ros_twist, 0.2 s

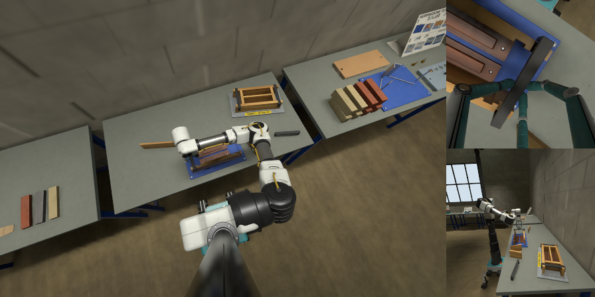R 424 79 107, 0 4 -100, -6 100 4, 18, tips 0 -17 201, 10 10 202, -10 10 202. Base. Camera 30 -21 1156, 34 -10 -93, -28 -96 0

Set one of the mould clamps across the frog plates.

twist: {linear: {x: -0.001, y: 0.001, z: -0.041}, angular: {x: 0.00, y: 0.00, z: 0.00}}
gripper: {position: 0.002}
thumb: {thumb_x: 0.000, thumb_y: 0.000, thumb_z: 0.000}
index: {index_x: 0.000, index_y: 0.000, index_z: 0.000}
middle: {middle_x: 0.000, middle_y: 0.000, middle_z: 0.000}
cmd_vel: {linear: {x: 0.000, y: 0.000}, angular: {z: 0.00}}
